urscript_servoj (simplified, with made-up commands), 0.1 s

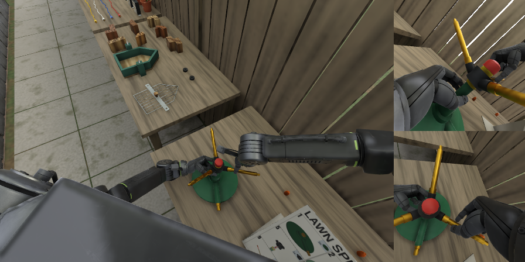R joints 80 22 -117 110 52 -69 108, 391 -31 175, -36 4 -93, 93 -10 -36, 4, tips 14 28 105, 13 51 106, 6 37 56, -8 35 50, -18 34 45. L joints 4 20 -34 62 143 -52 -46, 390 38 99, -19 -98 -4, -98 20 -1, 16, tips 13 -25 104, 20 -53 105, 6 -54 105, -9 -36 47, -18 -35 43. Torso joints 912. Base. Camera 121 24 769, 52 18 -83, 33 -94 0
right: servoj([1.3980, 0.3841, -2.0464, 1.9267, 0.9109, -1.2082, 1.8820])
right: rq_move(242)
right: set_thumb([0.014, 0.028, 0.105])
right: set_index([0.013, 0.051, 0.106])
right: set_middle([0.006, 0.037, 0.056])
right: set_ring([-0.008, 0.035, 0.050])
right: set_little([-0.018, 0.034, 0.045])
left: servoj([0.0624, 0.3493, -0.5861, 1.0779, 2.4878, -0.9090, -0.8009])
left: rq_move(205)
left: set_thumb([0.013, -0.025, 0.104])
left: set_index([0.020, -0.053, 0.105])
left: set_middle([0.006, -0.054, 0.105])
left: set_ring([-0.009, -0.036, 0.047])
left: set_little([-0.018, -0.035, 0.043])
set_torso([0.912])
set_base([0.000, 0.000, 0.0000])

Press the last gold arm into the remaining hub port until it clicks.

right: servoj([1.3331, 0.4556, -2.0207, 1.9650, 0.7771, -1.1339, 2.0169])
right: rq_move(225)
right: set_thumb([0.014, 0.024, 0.105])
right: set_index([0.013, 0.056, 0.106])
right: set_middle([0.006, 0.037, 0.057])
right: set_ring([-0.008, 0.035, 0.051])
right: set_little([-0.018, 0.034, 0.046])
left: servoj([0.0606, 0.3513, -0.5844, 1.0796, 2.4889, -0.9100, -0.8011])
left: rq_move(252)
left: set_thumb([0.015, -0.043, 0.098])
left: set_index([0.018, -0.042, 0.101])
left: set_middle([0.005, -0.043, 0.100])
left: set_ring([-0.009, -0.036, 0.046])
set_base([0.000, 0.000, 0.0003])
